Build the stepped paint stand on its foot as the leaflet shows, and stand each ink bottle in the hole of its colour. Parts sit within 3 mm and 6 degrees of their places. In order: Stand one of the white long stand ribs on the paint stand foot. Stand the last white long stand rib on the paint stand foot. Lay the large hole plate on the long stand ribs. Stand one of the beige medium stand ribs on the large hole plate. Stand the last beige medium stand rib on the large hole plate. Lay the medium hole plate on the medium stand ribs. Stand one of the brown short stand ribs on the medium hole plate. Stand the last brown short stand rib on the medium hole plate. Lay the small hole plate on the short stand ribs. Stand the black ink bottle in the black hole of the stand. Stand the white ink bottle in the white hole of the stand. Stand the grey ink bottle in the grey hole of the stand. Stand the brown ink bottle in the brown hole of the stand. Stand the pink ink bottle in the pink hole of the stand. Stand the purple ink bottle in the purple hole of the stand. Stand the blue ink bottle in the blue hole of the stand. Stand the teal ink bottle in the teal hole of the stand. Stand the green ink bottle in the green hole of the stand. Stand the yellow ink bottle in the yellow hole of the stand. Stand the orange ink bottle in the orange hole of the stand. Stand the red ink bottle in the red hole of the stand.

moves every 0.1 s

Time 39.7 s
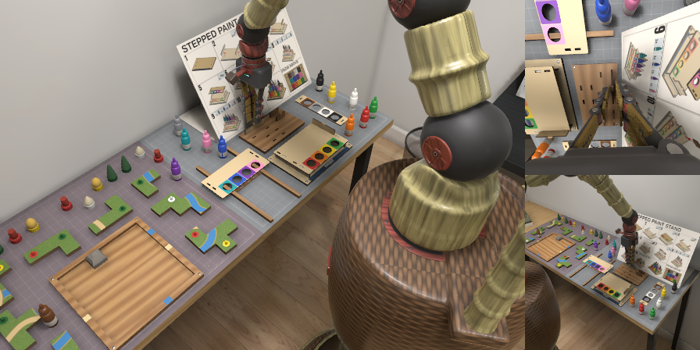C546 R495717516500600499425500567014e531568458

hold
hold
hold
R500503499
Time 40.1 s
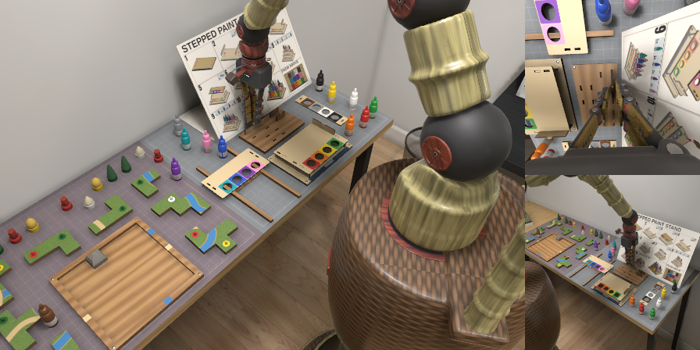C546 R495718516500600500425500567014e531569458

R500510499
R501514499
R501512500501500500486
R501507499
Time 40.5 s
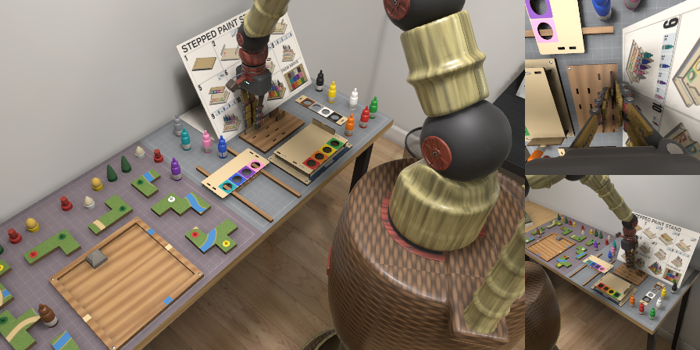C546 R495723517500600500425500567014e530572460

R500502498
hold
R501498499
hold
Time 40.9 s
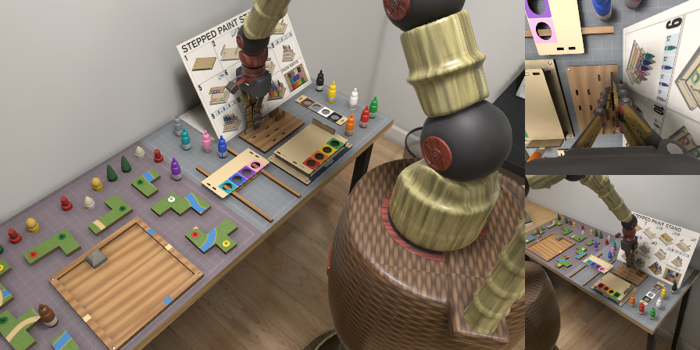C546 R495724516500600500425500567004e530573460

hold
hold
hold
R501491499
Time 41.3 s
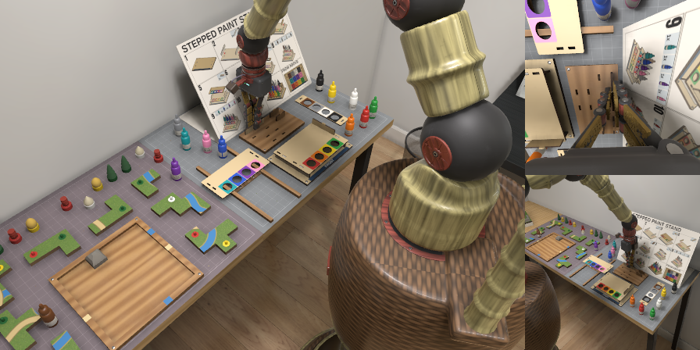C546 R495724516500600500425500567003e530573460

R502485497500497500500
R507482489500488500500
R513485478500478499500
R516488474500469500500
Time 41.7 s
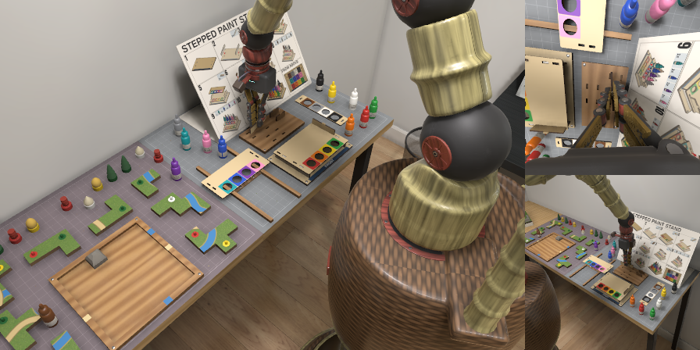C546 R498718511500600501413500548003e532567456

R517491473500465500500
R518493472500463500500
R520494469499463499500
R521494466499462499500
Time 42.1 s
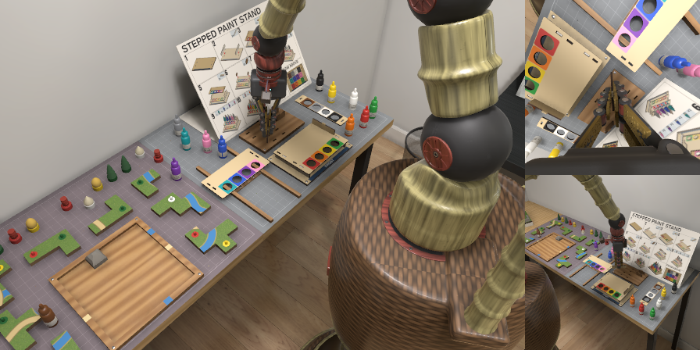C546 R506716499500600500400500497003e536559451

R522495466500462499500
R520495468500463500500
R518496471499464500500
R517499473499466499500
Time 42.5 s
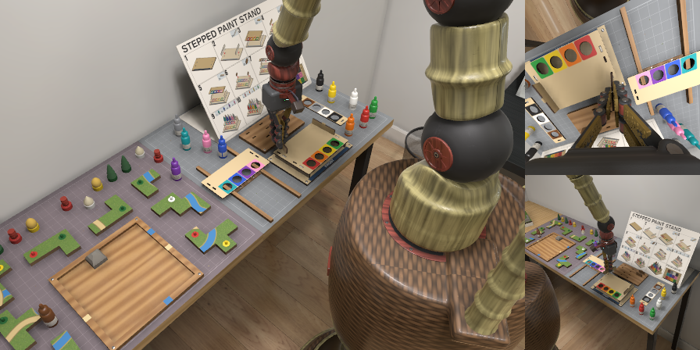C546 R513714488500600501412500452003e540553445

R516502475500470499500
R511503482500479500500
R506503490500487500500
R502503497
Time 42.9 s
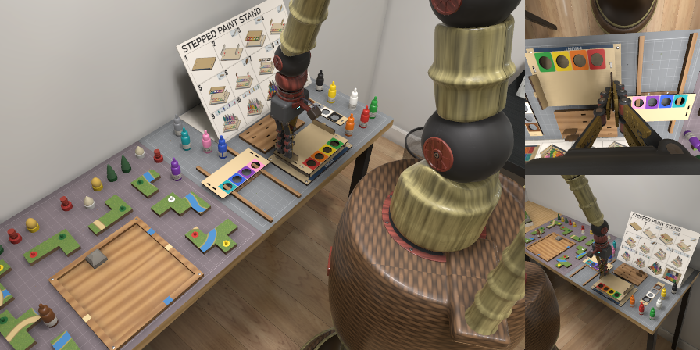C546 R518716480500600500433500426003e541552443

R501502499
R500501500500500500500
R501500499
hold
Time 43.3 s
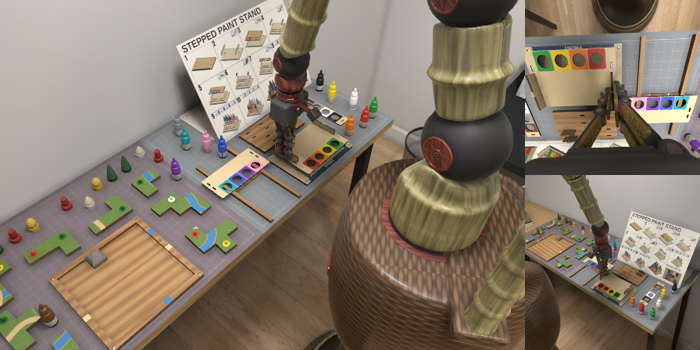C546 R518717480500600500434500425003e541553443

hold
hold
R501499499
R501500499
R501501498
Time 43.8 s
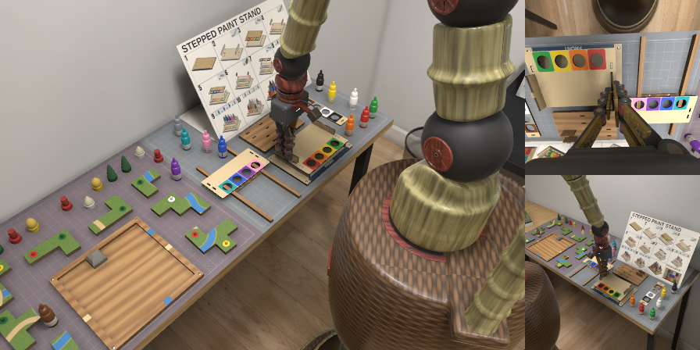C546 R518718480500600500434500425003e541553443

R501501498
R501502499
R501502499
R501501499
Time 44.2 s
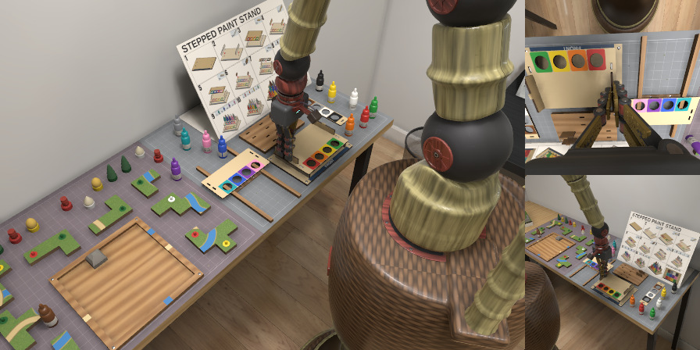C546 R518719480500600500434500425003e540554444

R501500499
R501500499500500501500
hold
hold
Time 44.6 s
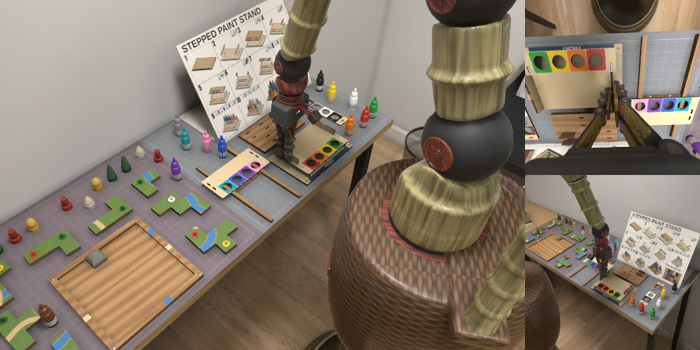C546 R518719480500600500434500425003e540554444

hold
R500500498500500500510
R500500498500500500508
hold
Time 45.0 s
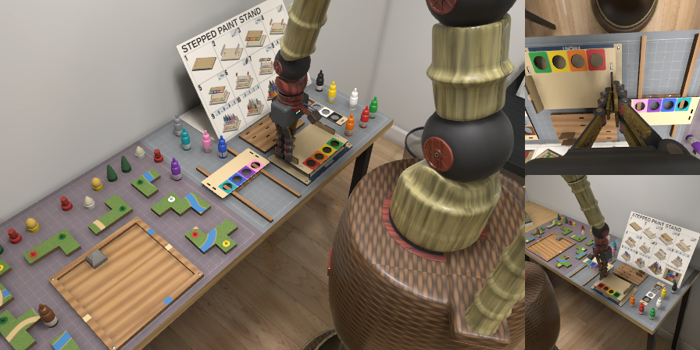C546 R518719480500600500434500425003e540554444

R501500499
hold
hold
R501492498
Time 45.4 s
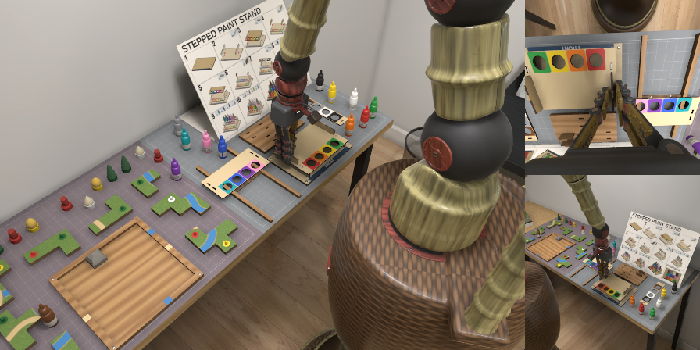C546 R518720480500600499434500425014e540555445

R501483498
R500474499501499500500
R500471499500497500500
R495477495500490500504
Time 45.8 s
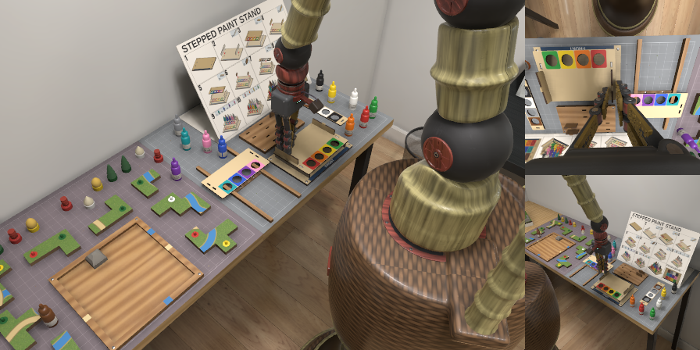C546 R518710480500600500436500423014e543548440

R486488490500479500500
R479498486500470500500
R478502485500466500500
R478505485500465500500
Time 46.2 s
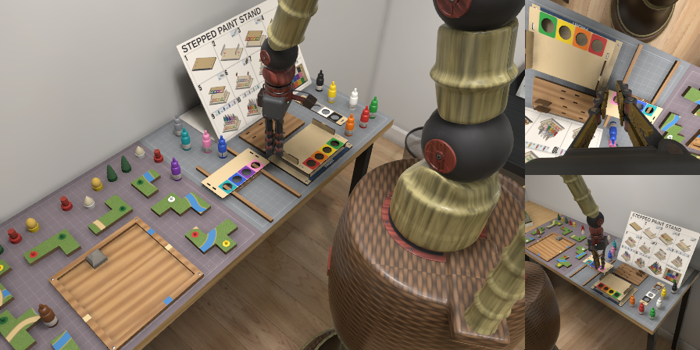C546 R510709475500600500468500405017e539547436

R476506483500464500500
R474507482500464500500
R473508481500464501500
R475508482500464501500
